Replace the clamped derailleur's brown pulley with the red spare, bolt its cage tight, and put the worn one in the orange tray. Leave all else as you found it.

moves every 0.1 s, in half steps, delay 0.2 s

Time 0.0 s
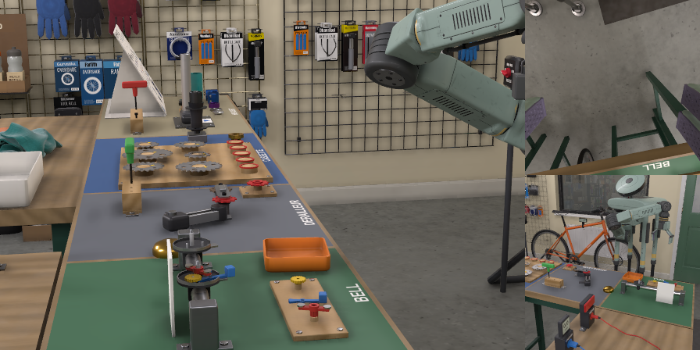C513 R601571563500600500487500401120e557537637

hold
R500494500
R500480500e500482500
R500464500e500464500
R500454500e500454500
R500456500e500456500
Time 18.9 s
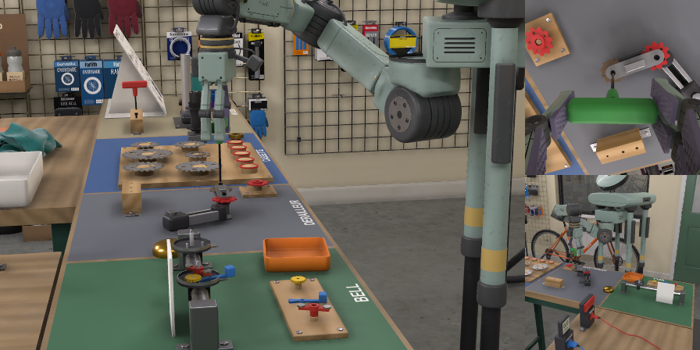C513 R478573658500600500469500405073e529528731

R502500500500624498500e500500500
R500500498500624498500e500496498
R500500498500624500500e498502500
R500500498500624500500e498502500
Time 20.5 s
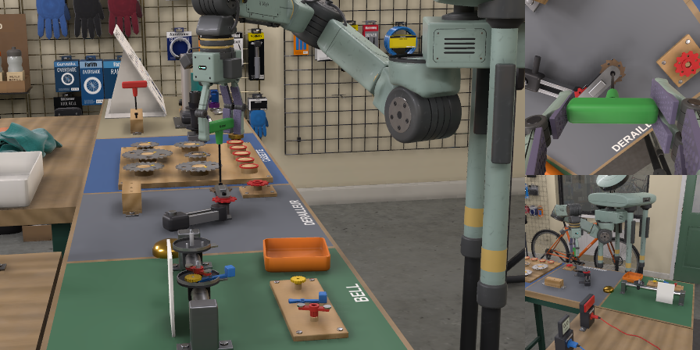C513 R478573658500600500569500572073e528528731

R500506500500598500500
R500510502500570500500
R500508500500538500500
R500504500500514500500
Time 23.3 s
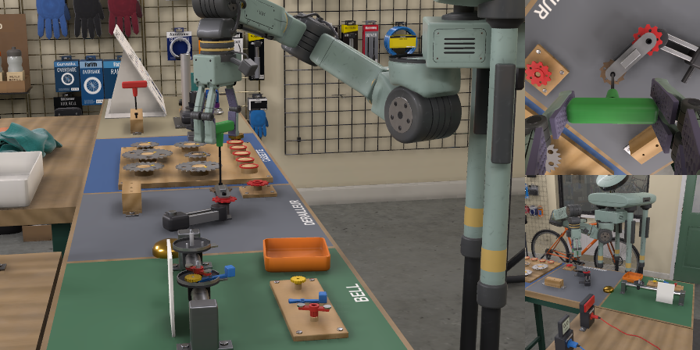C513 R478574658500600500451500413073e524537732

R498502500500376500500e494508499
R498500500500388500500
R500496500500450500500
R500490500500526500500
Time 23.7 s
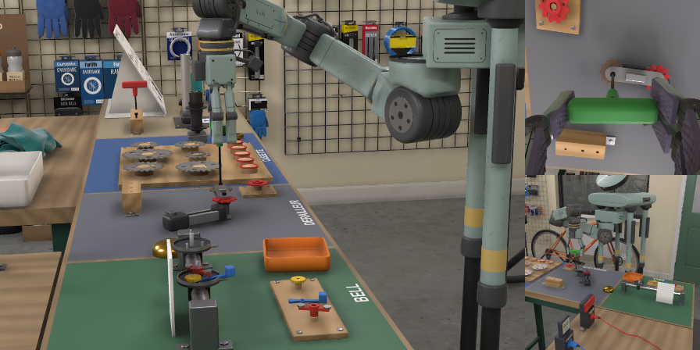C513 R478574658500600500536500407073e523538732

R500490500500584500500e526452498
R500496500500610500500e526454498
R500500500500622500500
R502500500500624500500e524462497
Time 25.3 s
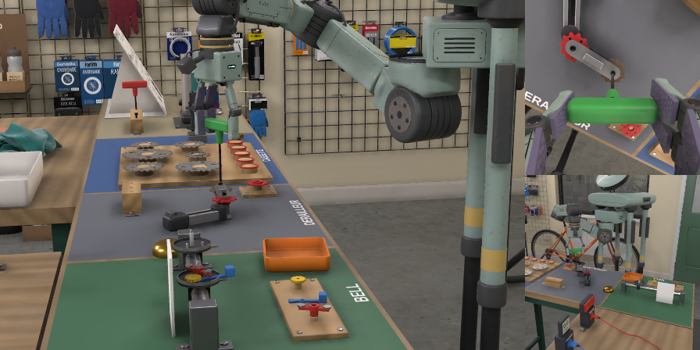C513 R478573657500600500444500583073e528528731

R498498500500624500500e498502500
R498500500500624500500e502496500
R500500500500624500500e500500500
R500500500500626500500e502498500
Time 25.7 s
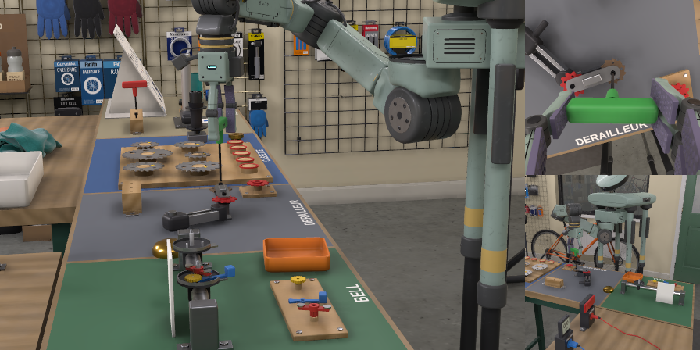C513 R477573658500600500529500596073e528528731

R500500500500626500500e496506501
R500502502500618500500e506490499
R500506500500598500500e508486499
R500510500500570500500e500502502
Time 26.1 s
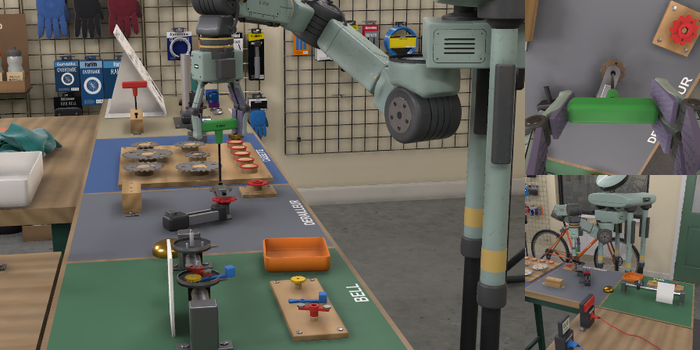C513 R477573658500600500593500536073e529528731

R500508500500538500500e492516503
hold
hold
R500502500
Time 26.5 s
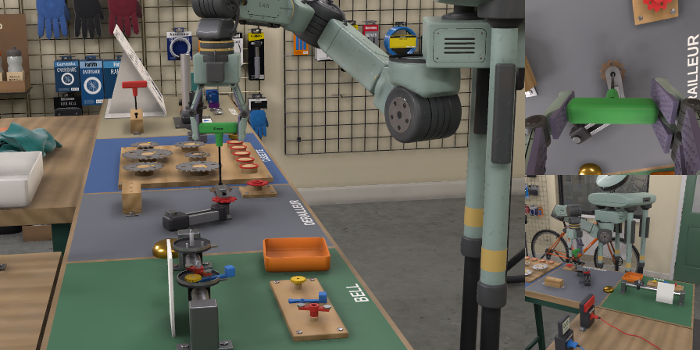C513 R477574658500600500600500494073e529528731

R500502500500492500500
R500502500500450500500
R500502500500404500500
R500502500500380500500
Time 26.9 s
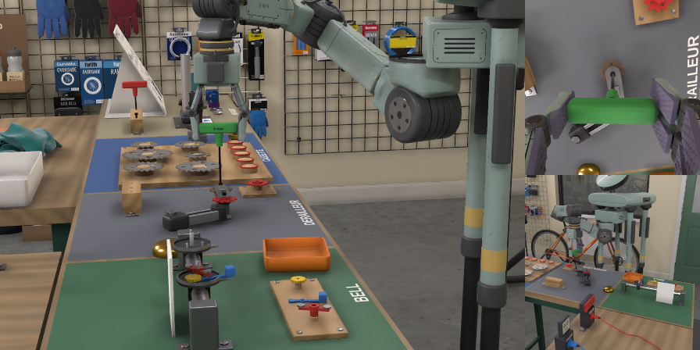C513 R477574658500600500600500500073e529528731

R500502500500376500500e480536503
R500502500500374500500e492514501
R500502500500374500500e496508501
R500502500500374500500e500500500
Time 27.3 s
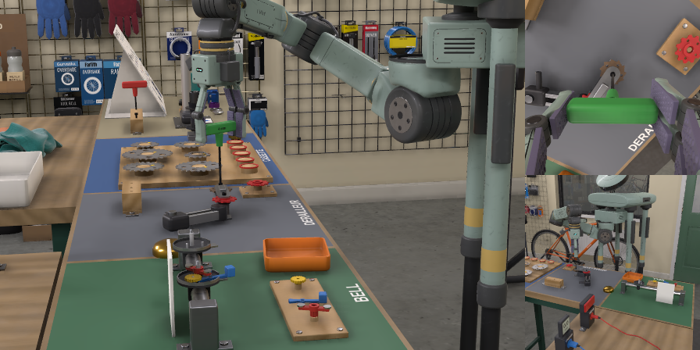C513 R477574658500600500568500574073e524537732

R500502500500378500500e500500500
R500502500500376500500e500500500
R502502500500374500500e500500500
R502502500500374500500e500502500
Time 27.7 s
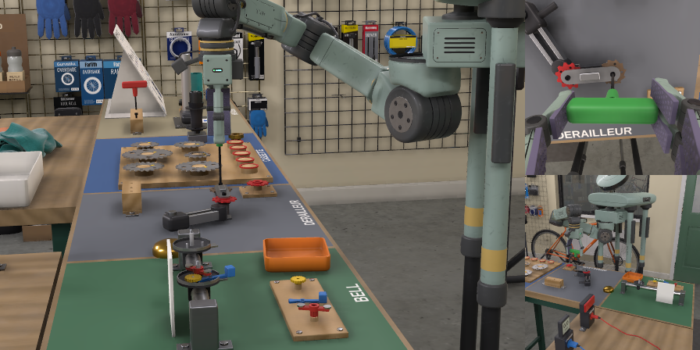C513 R478574658500600500484500599073e524537732

R500502500500376500500e502498500
R500502500500374500500e500502500
R500502500500374500500e498504500
R500502500500376500500e502498502
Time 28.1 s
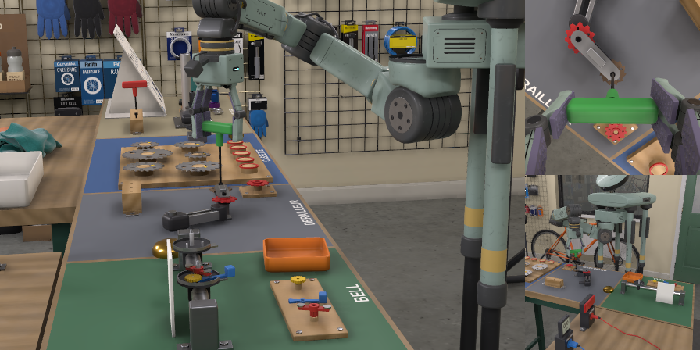C513 R478574658500600500413500549073e524537732

R500502500500374500500e500500500
R500502502500374500500e498504500
R500502502500376500500e502500502
R500502500500374500500e504494499
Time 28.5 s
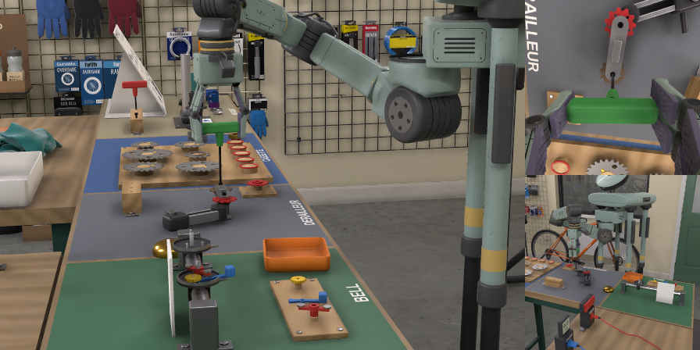C513 R478574658500600500407500463073e524537732

R500502500500376500500e500500500
R498502500500376500500e500500500
R498502500500374500500e498502500
R498502500500376500500e498504500
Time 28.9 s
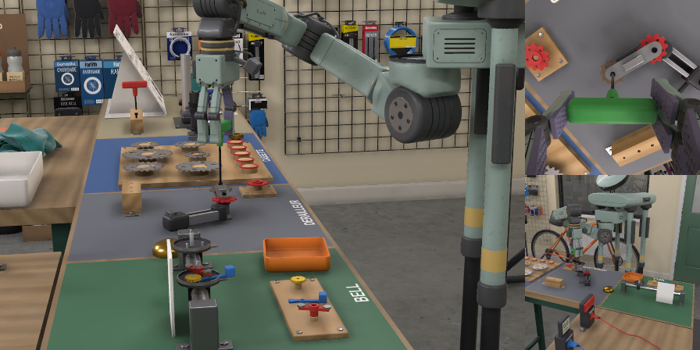C513 R478574658500600500472500404073e524537732

R500500500500388500500e492514499
R500496500500450500500
R500490500500526500500
R500490500500584500500
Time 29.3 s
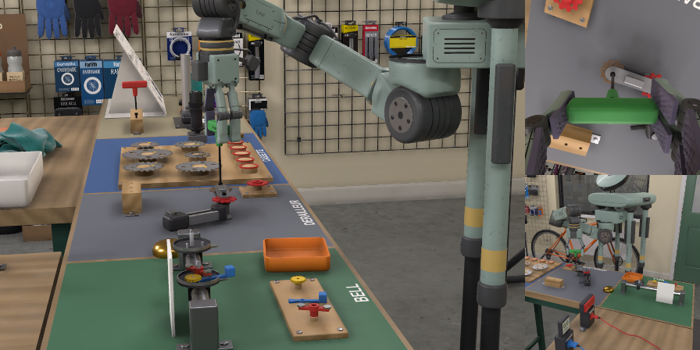C513 R478574658500600500550500414073e523538732

R500496500500612500500e524456497
R500500500500622500500
R502500500500624500500e520468497
R502498500500624500500e512482498
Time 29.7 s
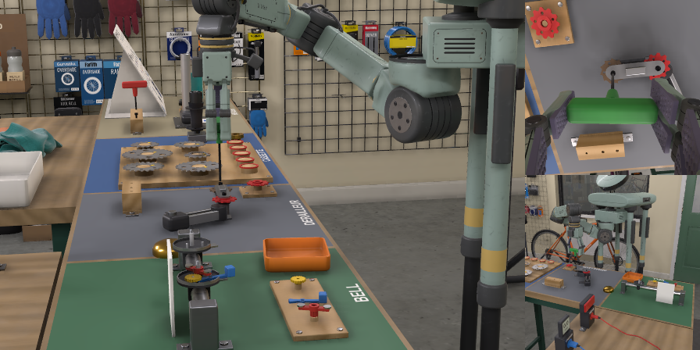C513 R477573658500600500491500400073e526532731

R500500500498622500500e504498501
R500500500498624500500e498504500
R500500500500624500500e500500500
R500500498500624500500e500496498
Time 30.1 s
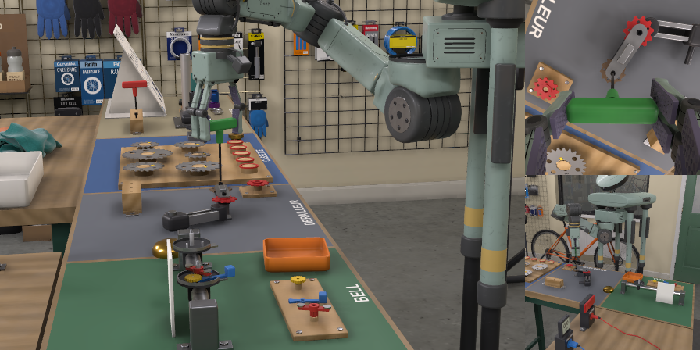C513 R478573658500600500417500445073e529528731

R500500498500624500500e498502498
R500500500500624500500e498502500
R500500500500626498500e502496500
R500498500500624500500e500498500
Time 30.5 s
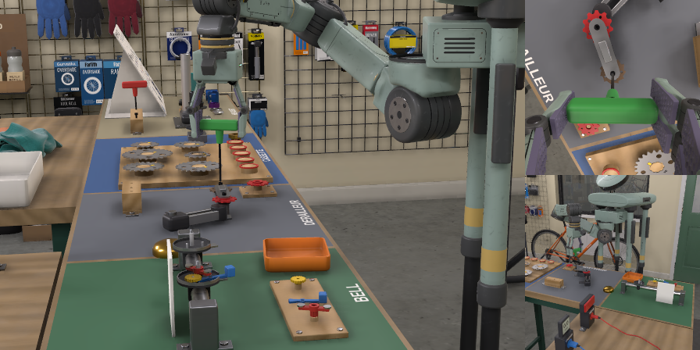C513 R478573658500600500405500530073e529528731

R500498500500622500500e498504500
R500500498500622500500e496508501
R498500498500622500500e498502500
R498500500500624500500e498504500
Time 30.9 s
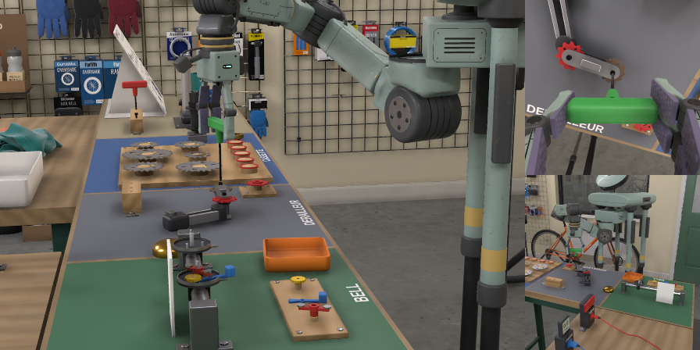C513 R478572658500600500463500593073e529528731

R500500500500624500500e498504502
R500500500500626500500e502498500
R500500500500624500500e502496500
R500500502500626500500e504494499
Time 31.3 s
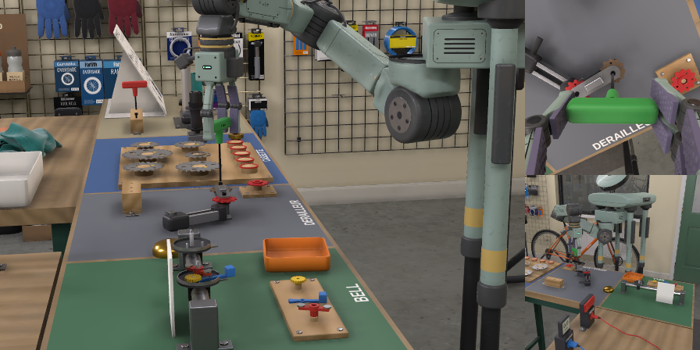C513 R478573658500600500549500587073e528529731

R500500502500622500500e498504500
R500506500500598500500e500502500
R498512500500570500500
R500508500500538500500
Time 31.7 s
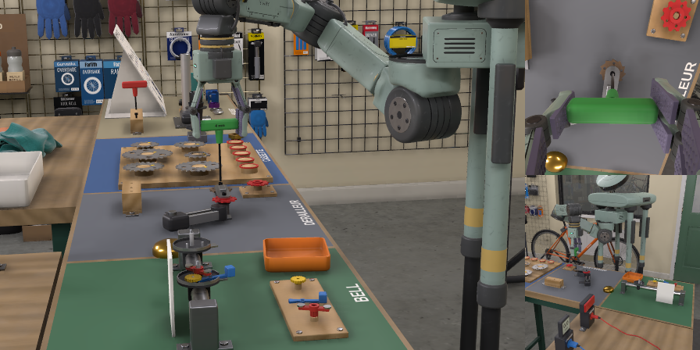C513 R478573658500600500598500519073e529528731

hold
R500502500500502500500
hold
R500502500500492500500
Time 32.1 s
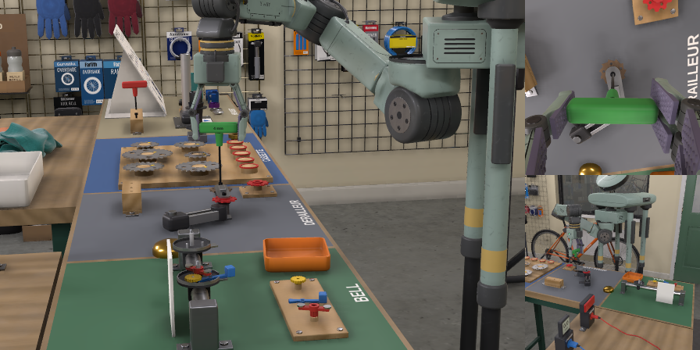C513 R477574658500600500600500495073e530526730

R500502500500450500500
R500502500500404500500
R500502498500380500500e463562507
R500502500500374500500e468556504
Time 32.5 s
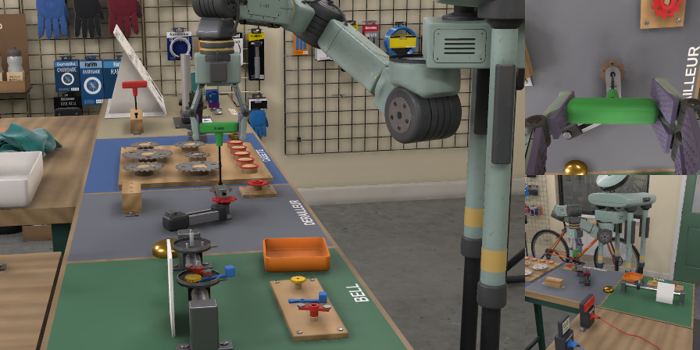C513 R477574658500600500599500517073e529528731

R500502500500376500500e484530502
R500502500500376500500e500504502
R500502500500372500500e504492499
R500502500500374500500e500500500
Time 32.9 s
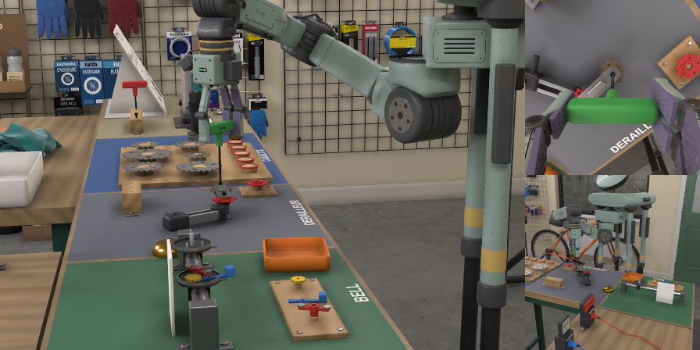C513 R477574658500600500549500587073e523538732

R502502500500376500500e500500500
R502502500500374500500e500500500
R502502500500376500500e500500500
R500502500500376500500e500502500
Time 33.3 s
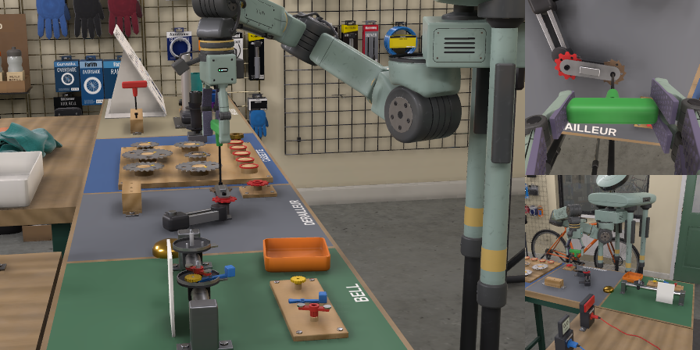C513 R478574658500600500461500592073e524537732

R500502500500374500500e498504500
R500502502500376500500e502498500
R500502502500374500500e500500500
R500502502500374500500e498506500
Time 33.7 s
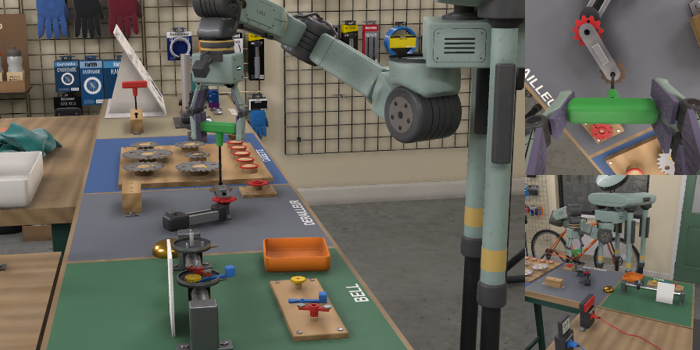C513 R478574658500600500404500528073e523537732

R500502500500376500500e502498500
R500502500500374500500e504492499
R500502500500376500500e498502500
R498502500500376500500e500502502
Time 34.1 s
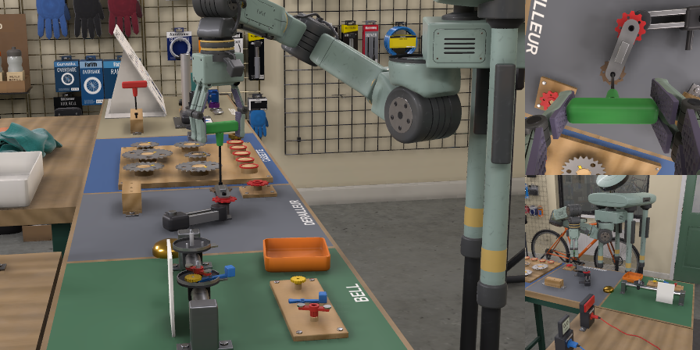C513 R478574658500600500419500442073e524537732

R498502500500374500500e502498500
R498502500500376500500e500502500
R498502500500374500500e500502502
R498500500500386500500e496506501
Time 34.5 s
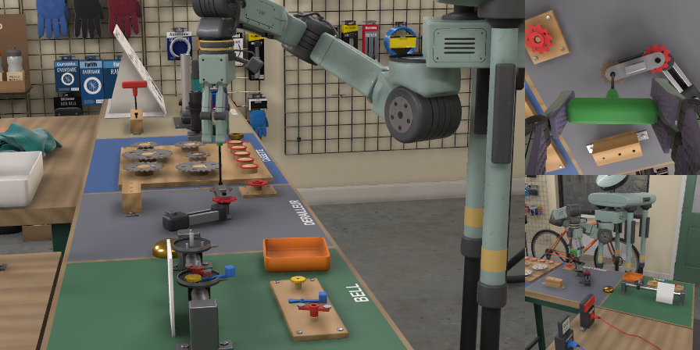C513 R478574658500600500493500400073e524537732

R500496500500452500500
R500490500500524500500
R500490500500584500500
R500494500500612500500e524460497
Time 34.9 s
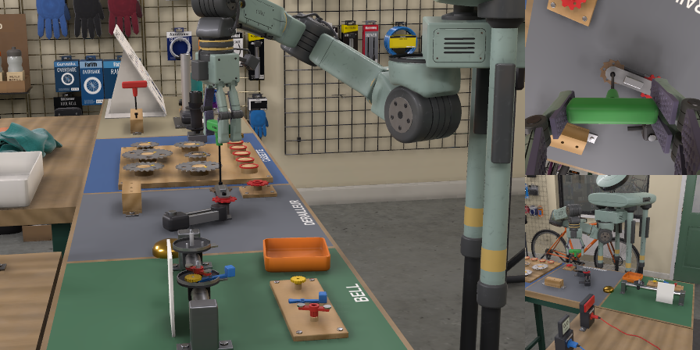C513 R477573658500600500546500411073e523537732

R500498500500624500500
R502500500500624500500e518472498
R502500500500624500500e508488501
R500500500498622500500e500502502
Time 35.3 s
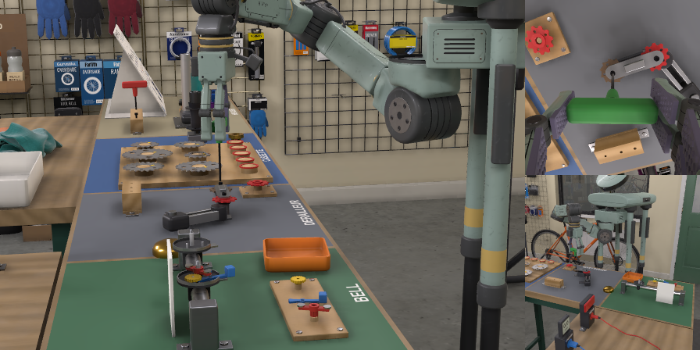C513 R477572658500600500469500405073e528529731

R500500500500622500500e498504500
R500500500500624500500e496508501
R500500498500624500500e504492497
R500500498500626500500e504494499
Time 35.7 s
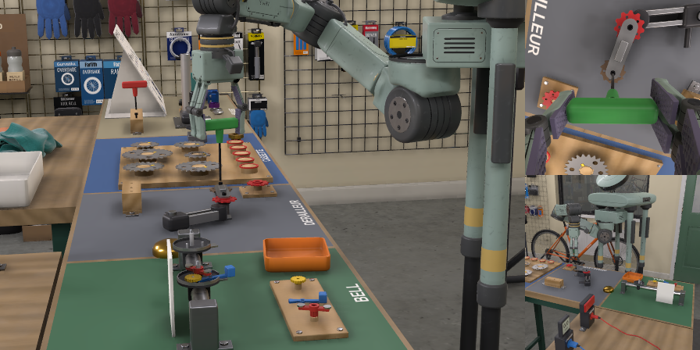C513 R478572658500600500407500463073e529528731

R500500500500626500500e498504500
R500500500500624500500e494510503
R500500500500624500500e500498500
R500500498500624500500e500498500
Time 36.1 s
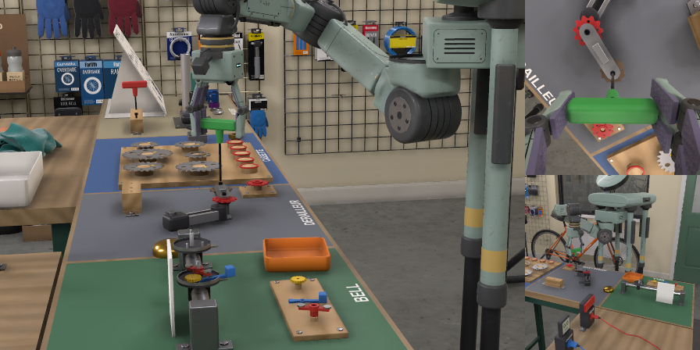C513 R478573658500600500413500550073e529528731

R500500500500622500500e498504500
R498500500500622500500e500500500
R498500500500622500500e502496500
R500498500500626500500e500500500
